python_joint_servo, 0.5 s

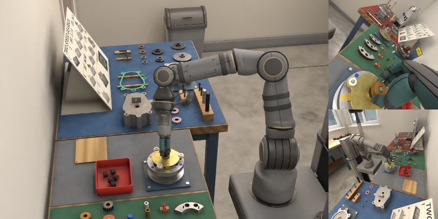R joints -80 -23 -94 103 14 75 -94, 395 -64 107, 1 -1 -100, 24 97 0, 24, tips 11 21 104, 20 57 105, 5 57 105. Torso joints 442. Base. Camera 547 993 979, -12 -82 -56, -99 15 -1
arm.servo_j([-1.400, -0.405, -1.645, 1.805, 0.246, 1.306, -1.646])
arm.gripper.move(0.024)
arm.move_thumb(0.011, 0.021, 0.104)
arm.move_index(0.020, 0.057, 0.105)
arm.move_middle(0.005, 0.057, 0.105)
torso.move(0.442)
base.move(0.000, 0.000, 0.000)

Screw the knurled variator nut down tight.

arm.servo_j([-0.304, -0.427, -0.534, 2.243, -0.002, 0.655, -0.356])
arm.gripper.move(0.011)
arm.move_thumb(0.014, 0.026, 0.103)
arm.move_index(0.019, 0.052, 0.104)
arm.move_middle(0.006, 0.055, 0.104)
